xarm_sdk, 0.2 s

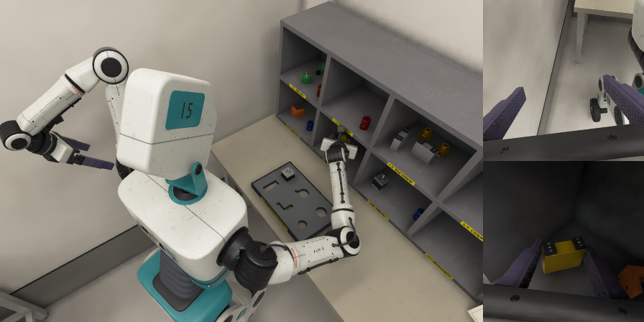R 759 -134 893, 82 25 -51, 29 -96 0, 67. L -1 401 1101, 53 2 -85, 4 -100 0, 128. Camera -141 -409 1847, 45 44 -78, 65 -76 -5
right.set_servo_cartesian([758.5, -133.6, 893.4, 179.7, -59.1, 16.9])
right.set_gripper_position(443)
left.set_servo_cartesian([-1.1, 401.1, 1101.4, 179.9, -32.1, 2.5])
left.set_gripper_position(850)

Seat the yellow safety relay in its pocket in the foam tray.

right.set_servo_cartesian([710.4, -120.6, 908.1, 179.8, -58.6, 23.4])
right.set_gripper_position(376)
left.set_servo_cartesian([-1.4, 401.2, 1101.3, 179.9, -32.2, 2.5])
